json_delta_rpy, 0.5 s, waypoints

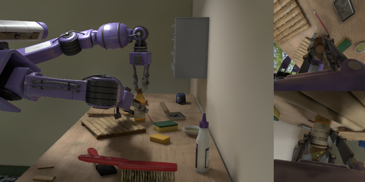R 690 -159 65, 87 18 -47, -21 98 0, 52. L 699 -150 173, 0 0 -100, 64 -77 1, 29. Camera -131 -1365 413, 55 82 -18, 83 -55 0

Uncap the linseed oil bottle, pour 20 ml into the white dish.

{"right": {"position": {"x": 0.5, "y": 0.1, "z": -1.0}, "rotation": {"roll": -0.2, "pitch": 0.2, "yaw": 0.0}, "grip": 0.36}, "left": {"position": {"x": -9.0, "y": 5.2, "z": 0.3}, "rotation": {"roll": 0.4, "pitch": 0.2, "yaw": 46.0}, "grip": 0.00}}
